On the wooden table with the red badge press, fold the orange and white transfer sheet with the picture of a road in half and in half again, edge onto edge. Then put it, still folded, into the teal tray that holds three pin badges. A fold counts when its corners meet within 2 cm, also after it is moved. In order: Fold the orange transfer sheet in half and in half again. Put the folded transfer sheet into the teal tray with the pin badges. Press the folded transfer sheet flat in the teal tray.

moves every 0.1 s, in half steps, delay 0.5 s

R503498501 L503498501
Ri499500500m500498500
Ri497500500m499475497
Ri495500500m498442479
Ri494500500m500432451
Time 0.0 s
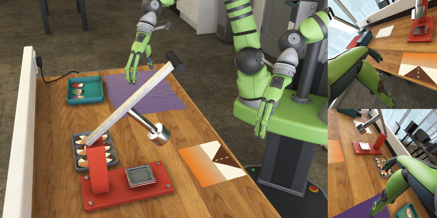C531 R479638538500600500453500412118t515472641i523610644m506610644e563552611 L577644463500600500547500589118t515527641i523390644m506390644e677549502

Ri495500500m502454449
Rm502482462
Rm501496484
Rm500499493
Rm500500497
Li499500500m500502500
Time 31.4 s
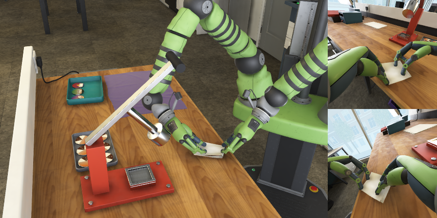C531 R534686487577564500500499400012t515521647i515561644m506534581e530575547 L554685485445582518531500595010t514478647i514439644m506467581e652568482

L511518499t500501500
Rt492499499 L511516499t499501500
L509516500
hold
Lt497500500
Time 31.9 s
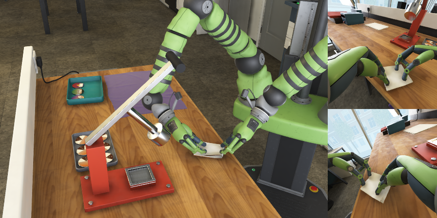C531 R534686487577564500500499400012t515521647i515561644m506534581e530575547 L552684482445582517529500596011t516478647i515439644m506467582e652567483

Lt496500500
Li499501501
Lt495501500i498501501
Li498500500
Lt494501500
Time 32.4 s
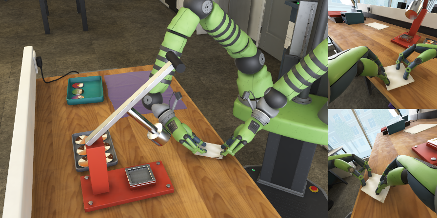C531 R535686487577564499500499400011t515521647i515561644m506534581e530575547 L553685482444581517529500596011t517479647i516439644m507467582e651568482

L506506499t494501499
R499496503
R497482502 Lt494501499
R487470505498504501500t492498499
R472460511498514501500 Lt494501499
R460466515498526501500t499499500 Lt493501499i500499500
R450488521500534500500t502499500
R458510519500536500500t502500500
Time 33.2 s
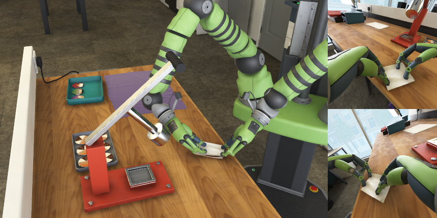C531 R535686487577564500500499400011t515521647i515561644m506534581e530575547 L553686482444581517529500596011t516479647i515440644m507467582e651569481

R478524515500534500500t501500500 Lt493502499
R499526507500528500500
R511524503
R510520501 L504500500i500499501
L503490501t493503499
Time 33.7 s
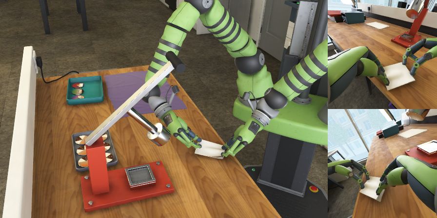C531 R529681488576564492490499400011t514521646i515561644m506533581e531572553 L553686482445582517529500596010t515478647i515439643m506467582e651569481

L507480501
L515476498
L520478498
L517486497t499501500i500501500
Rt498499500i500499500 Lt501501500i500501499
